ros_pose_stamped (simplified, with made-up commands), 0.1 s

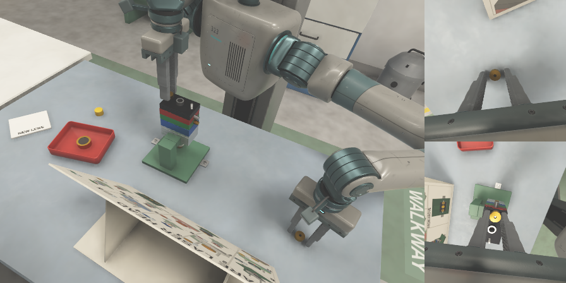R 430 64 1070, 0 0 -100, -94 -35 0, 24. L 391 504 871, 0 0 -100, 3 -100 0, 40. Camera 791 497 1495, -54 -41 -73, -68 73 9
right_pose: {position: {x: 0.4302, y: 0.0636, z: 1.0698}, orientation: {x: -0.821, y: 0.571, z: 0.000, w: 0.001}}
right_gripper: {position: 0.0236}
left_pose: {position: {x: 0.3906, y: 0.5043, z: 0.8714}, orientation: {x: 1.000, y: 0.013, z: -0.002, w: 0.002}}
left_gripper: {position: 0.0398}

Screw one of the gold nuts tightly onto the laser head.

right_pose: {position: {x: 0.4294, y: 0.0644, z: 1.0700}, orientation: {x: -0.863, y: 0.506, z: 0.000, w: 0.001}}
right_gripper: {position: 0.0386}
left_pose: {position: {x: 0.3908, y: 0.5042, z: 0.8714}, orientation: {x: 1.000, y: 0.013, z: -0.002, w: 0.002}}
